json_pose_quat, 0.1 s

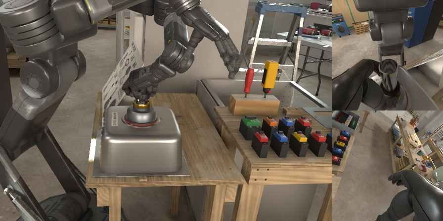R 553 -242 403, 0 0 -100, 100 0 0, 96, tips 15 -12 123, 21 106 124, 4 106 125, -13 107 122, -28 104 102. L 317 -34 225, -14 51 -85, 96 26 0, 49, tips 14 -15 124, 24 -79 126, 6 -78 125, -10 -42 56, -22 -42 51. Base. Camera 675 -995 623, -25 88 -41, 95 30 7
{"right": {"position": [0.553, -0.242, 0.403], "rotation": [0.002, -0.707, -0.707, 0.001], "gripper": 0.096, "thumb": [0.015, -0.012, 0.123], "index": [0.021, 0.106, 0.124], "middle": [0.004, 0.106, 0.125], "ring": [-0.013, 0.107, 0.122], "little": [-0.028, 0.104, 0.102]}, "left": {"position": [0.317, -0.034, 0.225], "rotation": [0.218, -0.584, -0.764, -0.167], "gripper": 0.049, "thumb": [0.014, -0.015, 0.124], "index": [0.024, -0.079, 0.126], "middle": [0.006, -0.078, 0.125], "ring": [-0.010, -0.042, 0.056], "little": [-0.022, -0.042, 0.051]}, "base": [0.000, 0.000, 0.000]}

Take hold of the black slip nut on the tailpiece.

{"right": {"position": [0.554, -0.241, 0.403], "rotation": [0.001, -0.707, -0.707, 0.002]}, "left": {"position": [0.317, -0.032, 0.225], "rotation": [0.219, -0.585, -0.762, -0.168], "gripper": 0.053, "thumb": [0.014, -0.012, 0.124], "index": [0.024, -0.080, 0.126], "middle": [0.006, -0.080, 0.125], "ring": [-0.010, -0.042, 0.057]}}
